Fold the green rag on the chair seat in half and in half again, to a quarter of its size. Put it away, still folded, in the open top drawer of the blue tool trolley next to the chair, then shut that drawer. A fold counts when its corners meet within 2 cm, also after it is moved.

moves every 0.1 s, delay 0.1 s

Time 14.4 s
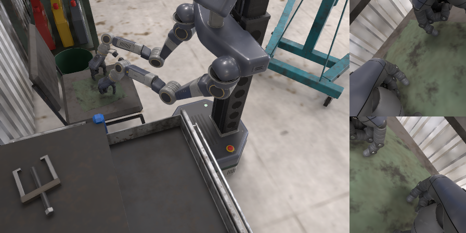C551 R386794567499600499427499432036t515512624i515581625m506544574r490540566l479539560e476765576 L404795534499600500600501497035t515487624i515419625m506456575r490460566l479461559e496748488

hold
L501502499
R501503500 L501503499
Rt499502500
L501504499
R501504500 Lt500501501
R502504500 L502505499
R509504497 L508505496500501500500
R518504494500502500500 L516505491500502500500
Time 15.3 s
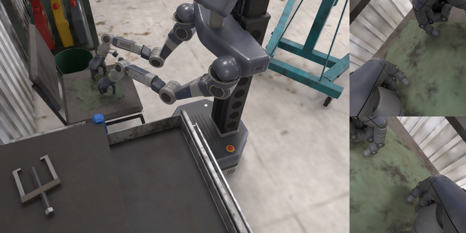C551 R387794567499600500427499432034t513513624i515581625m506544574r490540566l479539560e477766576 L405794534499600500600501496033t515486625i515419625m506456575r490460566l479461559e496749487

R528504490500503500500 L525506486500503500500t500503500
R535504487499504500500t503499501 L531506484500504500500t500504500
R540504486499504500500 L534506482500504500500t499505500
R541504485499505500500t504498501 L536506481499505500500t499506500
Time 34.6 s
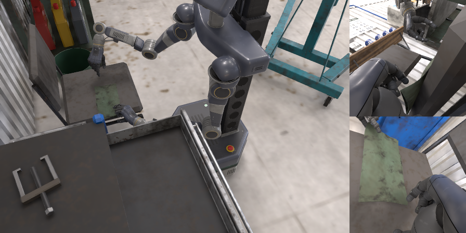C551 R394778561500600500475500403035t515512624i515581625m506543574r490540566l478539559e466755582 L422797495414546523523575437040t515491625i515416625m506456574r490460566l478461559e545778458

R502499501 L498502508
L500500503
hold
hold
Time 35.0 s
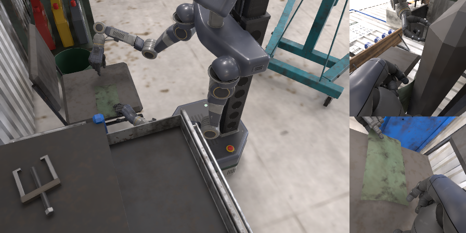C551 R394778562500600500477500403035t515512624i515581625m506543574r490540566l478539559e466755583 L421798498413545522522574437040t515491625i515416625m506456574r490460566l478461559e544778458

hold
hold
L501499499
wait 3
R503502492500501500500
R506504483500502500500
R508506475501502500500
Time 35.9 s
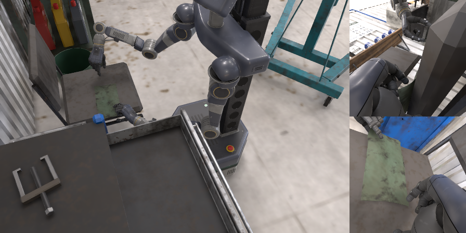C551 R395778560500600499476500403035t515512624i515581625m506543574r490540566l478539559e467757581 L421798498413545522522574437040t515491625i515416625m506456574r490460566l478461559e544778458

R508508470501503500500
R508511469500503500500
R509513471499503501500
R507518478
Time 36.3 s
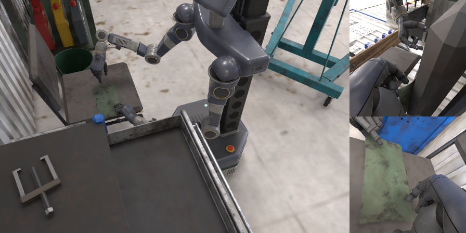C551 R398783547500600500472500404035t515512624i515581625m506543574r490540566l478539559e472763576 L421798498413545522522574437040t515491625i515416625m506456574r490460566l478461559e544778458

R505521485500501500500
R502520493
R501517497
R501513499
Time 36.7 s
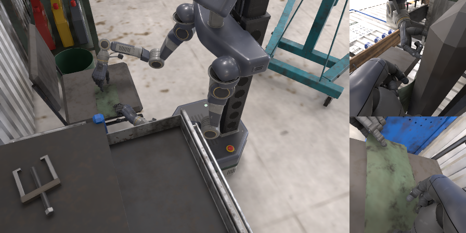C551 R399792542500600500471500404035t515512624i515581625m506543574r490540566l478539559e475766573 L421798498413545522522574437040t515491625i515416625m506456574r490460566l478461559e544778458

R501508500
R501503500
hold
hold
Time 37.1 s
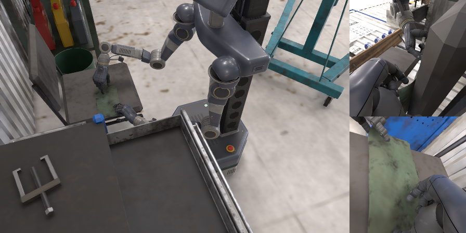C551 R400794541500600500471500404036t515512624i515581625m506543574r490540566l478539559e476766573 L421798498413545522522574437040t515491625i515416625m506456574r490460566l478461559e544778458

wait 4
Rt500501501
Ri499500500
hold
R504503500
R509503500500499500500t500501500
R515503500500497500500
R519503499499496500500
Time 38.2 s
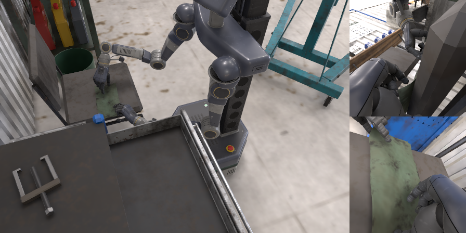C551 R402794541499600501472500404035t513513625i514581625m506543574r490540566l478539559e478768573 L421798498413545522522574437040t515491625i515416625m506456574r490460566l478461559e544778458

R519503499499496499500t502500500
R518503499500497499500i501501500
R515503499500498499500t503499500
R512503499499498499500
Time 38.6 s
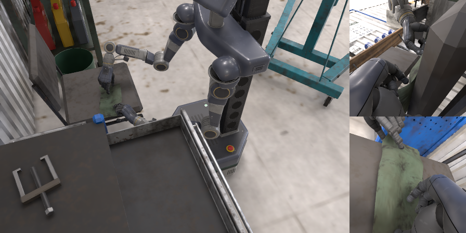C551 R409794541499600501476500403035t513513625i514582625m506543574r490540566l478539559e483770572 L421798498413545522522574437040t515491625i515416625m506456574r490460566l478461559e544778458

R507503500t504499500i501500500
hold
hold
Rt503499500
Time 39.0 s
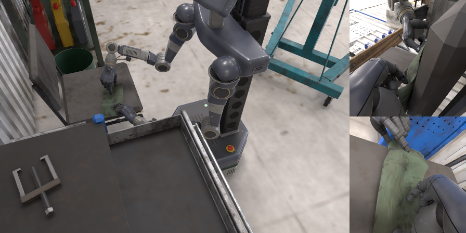C551 R411794541500600500478500402035t515512624i515582625m506543574r490540566l478539559e483770572 L421798498413545522522574437040t515491625i515416625m506456574r490460566l478461559e544778458

hold
Ri500499500 L501499498
L502499495
L503499491
L504498488
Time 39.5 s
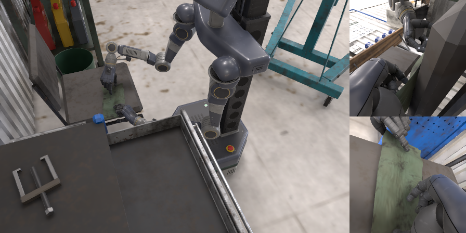C551 R411794541500600500478500402036t516512624i515582625m506543574r490540566l478539559e483770572 L422798496413545522522574437040t515491625i515416625m506456574r490460566l478461559e545778458

Rt501500500 L500498488
L495498489
L491499491
L490499493
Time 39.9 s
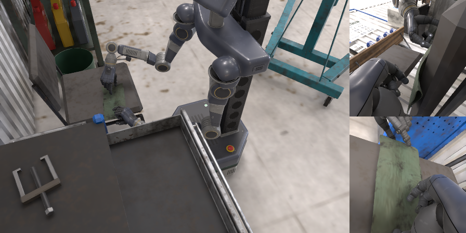C551 R411794541500600500478500402036t516512624i515582625m506543574r490540566l478539559e483770572 L420797491413545522522574437040t515491625i515416625m506456574r490460566l478461559e543778458

R502503500500500500500 L491499495
Ri501499500 L492499496
L495500498
Rt501500501
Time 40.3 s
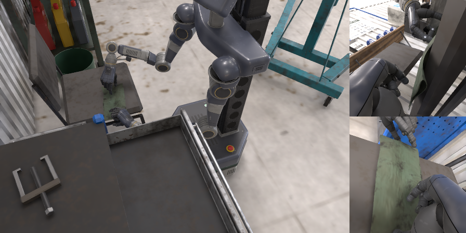C551 R411794541499600500478500402036t515512624i515581625m506543574r490540566l478539559e484771572 L416797489413545522522574437040t515491625i515416625m506456574r490460566l478461559e540778458

hold
Ri500499501
Rt501501500
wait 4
Rt500501500
Ri499500499 L500500502
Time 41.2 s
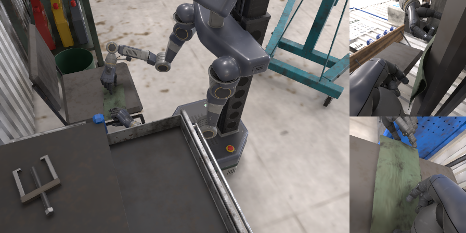C551 R411794541499600500478500402035t515512624i515581626m506543574r490540566l478539559e484771572 L416797489413545522522574437040t515491625i515416625m506456574r490460566l478461559e540778458

L500501506
Ri500500499 L500501510
L500501511
L500500511
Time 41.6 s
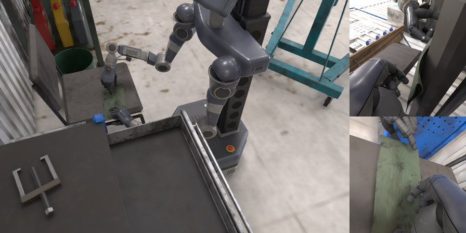C551 R411794541499600500478500402035t515512624i515581625m506543574r490540566l478539559e484771572 L416798492413545522522574437040t515491625i515416625m506456574r490460566l478461559e539778459

L500500510
L500501507
L500500504
Ri500500501
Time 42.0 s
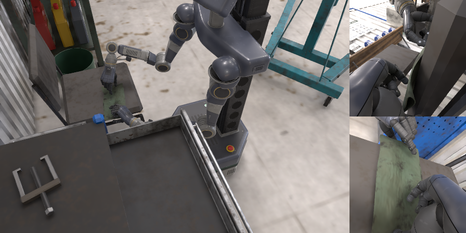C551 R411794541499600501478500402035t515512624i515581625m506543574r490540566l478539559e484771572 L416798496413545522522574437040t515491625i515416625m506456574r490460566l478461559e539778459

hold
hold
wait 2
L501499499t500499499i500504500
L501499498t500497499i500506500
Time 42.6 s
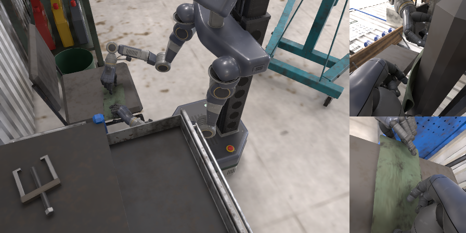C551 R411794541499600500478500402035t515512624i515581626m506543574r490540566l478539559e484771572 L416798496413545522522574437039t515491625i515417625m506456574r490460566l478461559e539778459

Ri501500500 L501498498t500496500
L501497498t500495500i500505500
L502496498t500495500i500505500
L501496498
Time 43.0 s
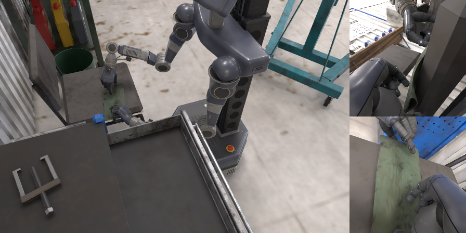C551 R411794541499600500478500403035t515512624i515581626m506543574r490540566l478539559e484771572 L416797495413545522522574437030t515485624i515424625m506456574r490460566l478461559e540778459

L501497498t500496500i500505500
L501497498t500496500i500504500
L501496498i500504500
L501496499t500496500i500504500
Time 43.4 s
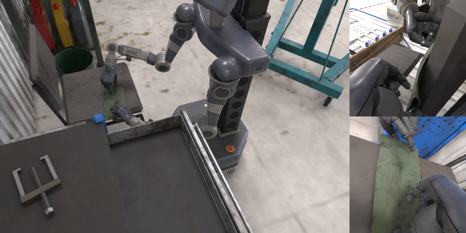C551 R411794541499600500478500403035t515512624i515581626m506543574r490540566l478539559e484771572 L417796494413545522522574437024t515481624i515429625m506456574r490460566l478461559e540778459

L501497499t500496500i500504500
L500497499t500496500i500504500
L500496499t500496500i500504500
L501496499t500496500i500504500
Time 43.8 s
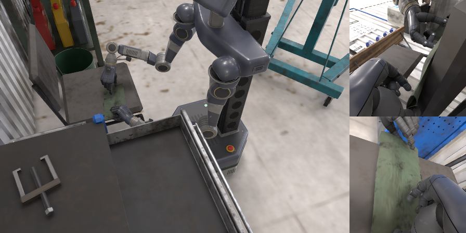C551 R411794541499600500478500403035t515512624i515581626m506543574r490540566l478539559e484771572 L417794494413545522522574437017t515477624i515433625m506456574r490460566l478461559e540778459

L501497499t500496500i500504500
Ri500501500 Lt500496500i500505500
Lt500496500i500505500
L501500499t499496500i500505500
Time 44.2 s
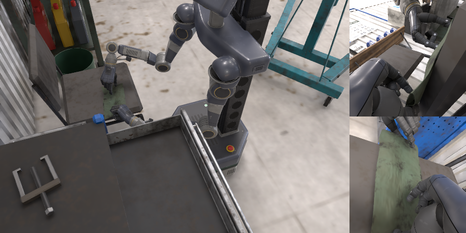C551 R411794541499600500478500403035t515512624i515581625m506543574r490540566l478539559e484771572 L417794494413545522522574437009t515472624i516439625m506456574r490460566l478461559e541778459

L501501498t500496500i501505500
L501502498t500496500i501505500
L501502498t500496500i501505500
Lt500496500i500505500
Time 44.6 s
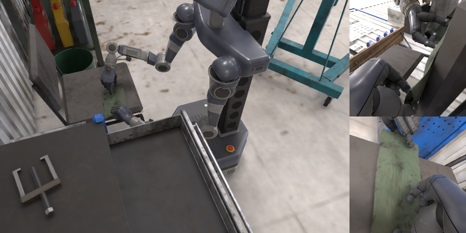C551 R411794541499600500478500403035t515512624i515581625m506543574r490540566l478539559e484771572 L417794493413545522522574437002t515467624i517445626m506456574r490460566l478461559e541778459

Rt501501501 L501500499t500496500i500505499
Lt500495500i501506499
Ri500500499 Lt500495500
Rt501501500 Lt500494500
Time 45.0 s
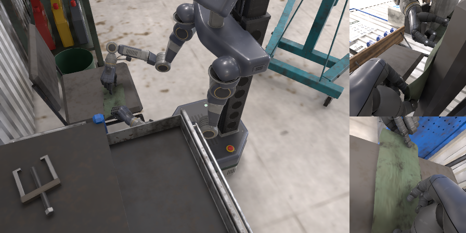C551 R411794541499600500478500402035t515513625i515581625m506543574r490540566l478539559e484770572 L417794493413545522522574437000t515464625i517447626m506456574r490460566l478461559e541778459

Lt500493499i500502499
Ri500500501 Lt500491499
Ri500500501 Lt500492498i501507498
Lt501487495i502515495m500500497r500500498l500500498
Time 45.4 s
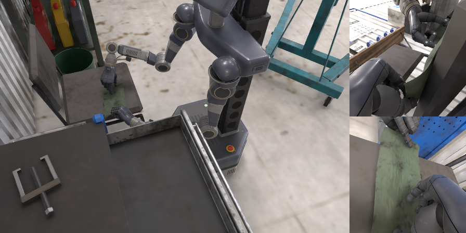C551 R411794541499600501478501402035t515512625i515581625m506543574r490540566l478539559e483770572 L417794493413545522522574437000t515461625i516444627m506456574r490460566l478461559e541778459

Lt502482492i504522491r500500497l501500497
Lt502480492i504522491m500500497
Lm500500497r500500497l501499497
Rt501501499 Lm500500497r500500497
L500500500m500500497l500500498
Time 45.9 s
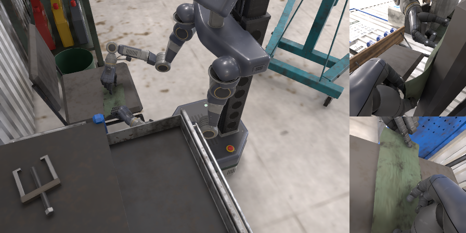C551 R411794541499600500478500402035t515512625i515581625m506543574r490540566l478539559e484770572 L417794493413545522522574437000t515462625i516446626m506456570r490460562l479460556e541778459

L500497503497500500500m500500497r500500497l500500498
L499492507494500499500m500500497l500499498
L498487511491500498500m500500497r500499497l500499498
L497482514489500497500m500500497l500499498
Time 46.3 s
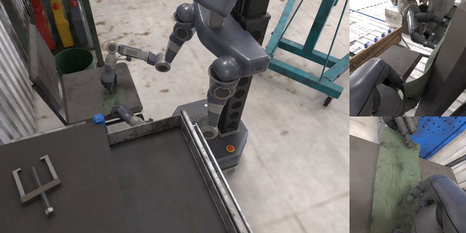C551 R411794541499600500478500402035t515512624i515581625m506543574r490540566l478539559e484771572 L417792495414547519523570432000t515462625i517446626m506456566r490460559l479460553e541778458

Rt501501501 L497480517487500497500
L496479518486500497500m500499498r500499499l500499499
L496480518485500497500
L496481519485500497500r499499499
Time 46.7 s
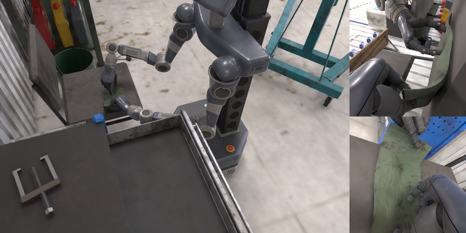C551 R411794541499600500478500402035t515512624i515581625m506543574r490540566l478539559e484771572 L415784502416554509526554420000t515462625i517447626m506455563r490459557l478459551e537778458

Rt500501500 L496482521485500496500r499499499
L495482521485500496500r500498499
L494483522484500496500
L494484523484500496500r500499500
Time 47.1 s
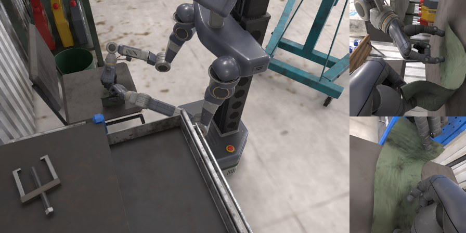C551 R411794541499600500478500402035t515512624i515581625m506543574r490540566l478539559e484771572 L413777511419559496528532410000t515462625i517447626m506455563r490457556l478458551e527775463

L495485522485499496500
L496487521486499497500
L496489518488500497500
L497492515490500498500
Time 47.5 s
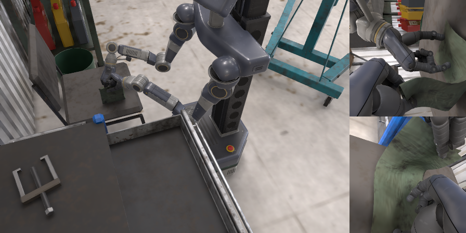C551 R411794541499600500478500402035t515512624i515581625m506543574r490540566l478539559e484771572 L411771520423561482530510405000t515462625i517447626m506455563r490457556l478458551e516770470

L498494510494500499500
hold
hold
hold
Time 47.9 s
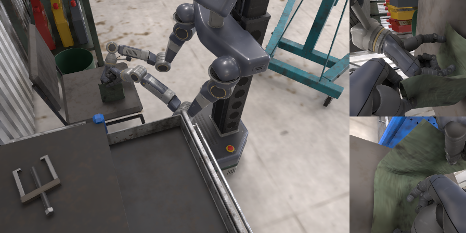C551 R411794541499600500478500402035t515513624i515581625m506543574r490540566l478539559e484771572 L410769523424561478530502405000t516462625i517447626m506455563r490457556l478458551e514768472

L501500499500500500500
Rt500500501
hold
L500499500
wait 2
Rt500500499
hold
R501502502
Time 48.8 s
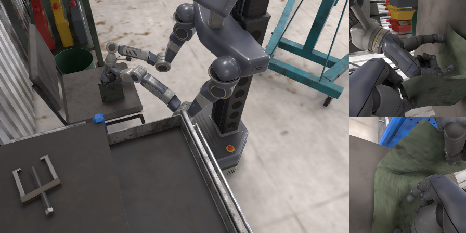C551 R411794541499600501478500402035t515513625i515581625m506543574r490540566l478539559e484771572 L410769523424561478530502405000t516462625i517447626m506455563r490457556l478458551e514768472

R500495507
R498487515499501500500 L501500501499500500500
R498483527498505501500 L499501506498500500500
R499483538498509501500 L497503513496500499500
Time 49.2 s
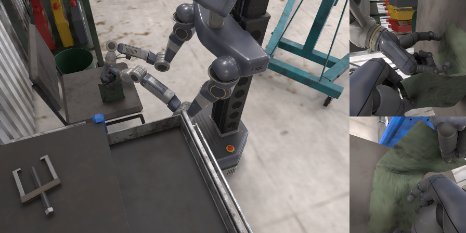C551 R410791545500600499476499403035t515513624i515582626m506543574r490540566l478539559e483770574 L410769524424561477530501405000t516462625i517447626m506455563r490457556l478458551e513768473

R500486546497511501500 L495506521494500498500
R501489549497512502500 L493508527492500498500
R501490549497512502500 L492513530491500498500
R501490548496512501500 L493518530490500498500
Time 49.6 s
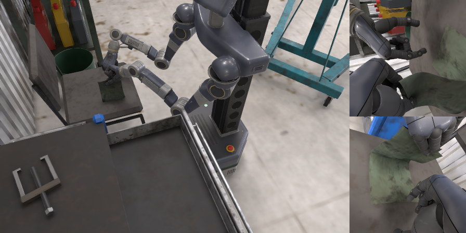C551 R410786566496600495460494409035t515513624i515581626m506543574r490540566l478539559e485769578 L407772533426560471530491405000t516462625i517447626m506455563r490457556l478458551e507762480

R501490545497512501500 L494523527489501498500
R501491540498510501500 L494526523490501498500
R501493533498508501500 L495527517491500498500
R501494526498507501500 L497526513492500498500
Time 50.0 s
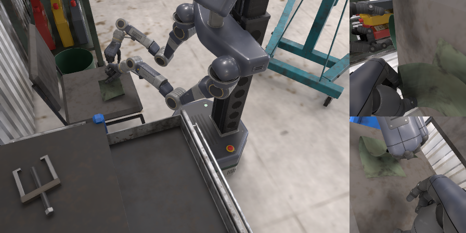C551 R410782584494599491446489417035t515513624i515581626m506543574r490540566l478539559e485767583 L404783544428558461529475408000t516462625i517447626m506455563r490457556l478458551e502753489

R501496514 L499522510494500499500
L499516506496500499500
L500508503
hold
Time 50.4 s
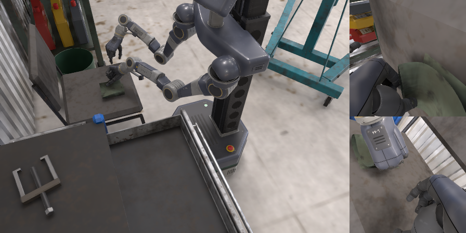C551 R410781590493599490442487419035t515513624i515581626m506543574r490540566l478539559e484767584 L403792548429555456529466411000t515462625i517447626m506455563r490457556l478458551e499748493

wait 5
L501499499
hold
hold
L500497500t501484494i503516494m500500501r500501501
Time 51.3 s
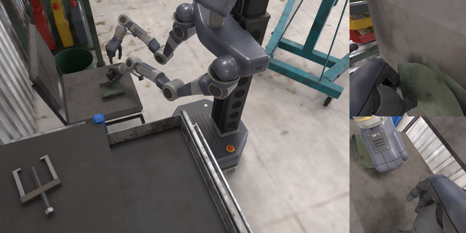C551 R410781590493599490442487419035t515513624i515581626m506543574r490540566l478539559e484767584 L403792548429556456529466410000t515462625i517447626m506455563r490457556l478458551e500748493

L500495500t500504499i500495500m500501505r500500503l501501503
L501494501t499527500i498473501m500502508r500503506l501503505
L501495502t499535500i497467500m500500506r500502505l500502504
L500495503t500530500i498470499m500500504r500501503
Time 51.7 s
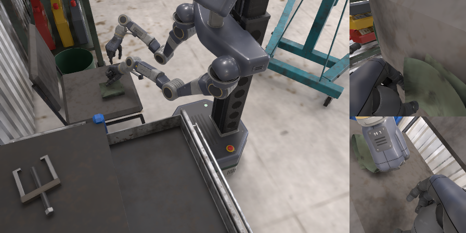C551 R410781590493599490442487419035t515513624i515581626m506543574r490540566l478539559e484767584 L402790549429556457529466410027t515483626i516425627m506457570r490459561l479461555e499748493

L500496502t500515499i499484498m500500504r500500502l500500502
L500497503r500500502
L500498504502500501500r500500502
L500497505504501502500m500500501r500500502l501500502
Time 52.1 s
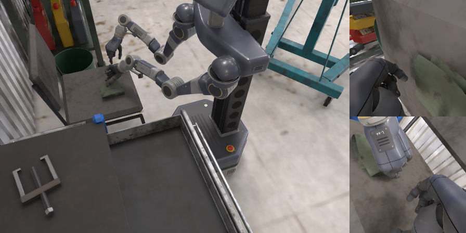C551 R410781590493599490442487419035t515513624i515581626m506543574r490540566l478539559e484767584 L402789550429556457529467410050t515498625i515409626m506457574r490459564l478461557e499746494

L500497505506500502500r500500502
L499495506509500502500
L499494508511500502500l500500501
L499492508513500503500
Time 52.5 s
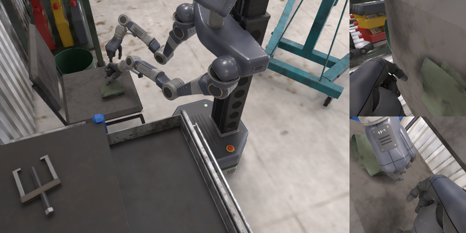C551 R410781590493599490442487419035t515513624i515581626m506543574r490540566l478539559e484767584 L401788554427559464529480407051t515498625i515409626m506457574r490459565l479461559e500748493

L499487508515500504500
L503478503514499502500
L510471497512498499500
L523476487513499498500e519526485
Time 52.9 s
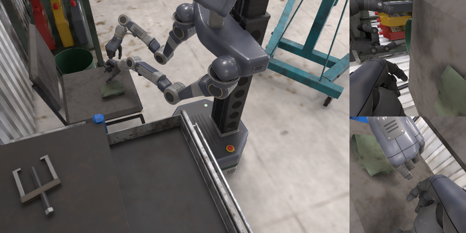C551 R410781590493599490442487419035t515513624i515581626m506543574r490540566l478539559e484767584 L403779556426563476531500405051t515498625i515409626m506457574r490459566l479461560e502754489

L535486477515499497500e531536477
L541495471516499497500
L543499469515500498500
L544502469515500498500
